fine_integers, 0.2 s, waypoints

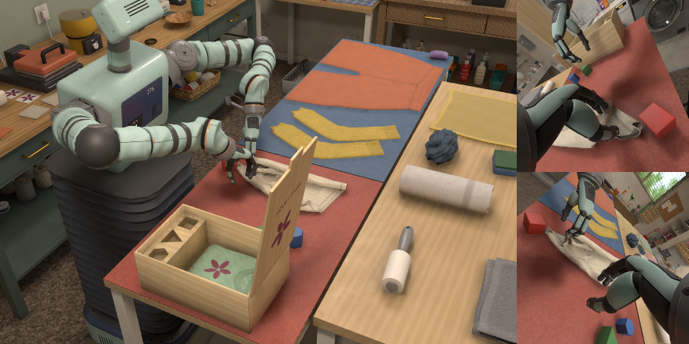R 451 -43 123, 0 0 -100, 47 88 0, 34, tips 13 16 104, 18 63 105, 3 63 105. L 375 131 71, -12 -8 -99, -57 82 1, 34, tips 13 -15 104, 18 -62 105, 4 -62 105. Base. Camera 1076 -1083 1004, -39 71 -58, 89 46 -3
45137,-4340,12303,7667,30464,-4,3437,1266,1586,10436,1757,6287,10549,340,6279,10525,37475,13065,7143,9023,-28672,552,3449,1296,-1535,10421,1767,-6244,10520,361,-6246,10512,0,0,0

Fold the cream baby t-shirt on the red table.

45136,-4322,12333,7783,30447,10,3412,1258,1599,10436,1753,6270,10546,317,6356,10523,37057,13642,5964,8871,-28848,510,3416,1308,-1475,10394,1825,-6268,10522,361,-6346,10513,-6,24,11
